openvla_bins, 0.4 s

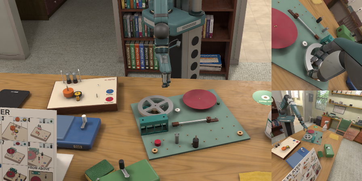R 135 -38 1472, -3 78 62, 8 62 -78, 23, tips 15 28 125, 23 66 125, 7 66 126. Base. Camera 924, -6 -82 -57

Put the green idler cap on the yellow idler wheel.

201 143 112 131 115 110 62 128 128 128 128 128 128 128 128 128 128 128 128
